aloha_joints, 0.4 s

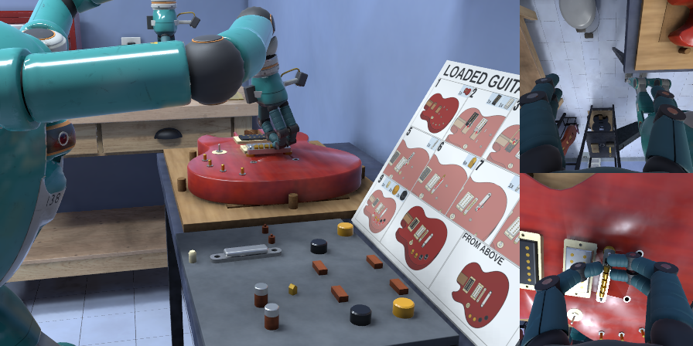R joints 118 30 -68 80 -99 92 -32, 557 66 921, 21 6 -98, 30 -95 1, 6, tips 0 -13 130, 12 9 130, -12 11 131. L joints 112 121 -63 121 -63 102 -59, 341 417 1026, 1 0 -100, 0 -100 0, 126, tips 0 75 145, 12 -74 147, -12 -74 147. Torso joints 381. Base. Camera 366 -1059 1209, 13 95 -29, 99 -13 0
[1.956, 2.117, -1.097, 2.108, -1.095, 1.781, -1.035, 1.00, 0.000, 0.075, 0.145, 0.012, -0.074, 0.147, -0.012, -0.074, 0.147, 2.060, 0.517, -1.180, 1.400, -1.728, 1.603, -0.554, 0.05, 0.000, -0.013, 0.130, 0.012, 0.009, 0.130, -0.012, 0.011, 0.131, 0.381, 0.000, 0.000, 0.000]

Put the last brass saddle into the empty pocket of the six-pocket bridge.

[1.956, 2.117, -1.097, 2.108, -1.096, 1.781, -1.035, 1.00, 0.000, 0.075, 0.145, 0.012, -0.074, 0.147, -0.012, -0.074, 0.147, 2.060, 0.517, -1.180, 1.401, -1.728, 1.602, -0.554, 0.10, 0.000, -0.015, 0.129, 0.012, 0.013, 0.130, -0.012, 0.015, 0.131, 0.381, 0.000, 0.000, 0.000]
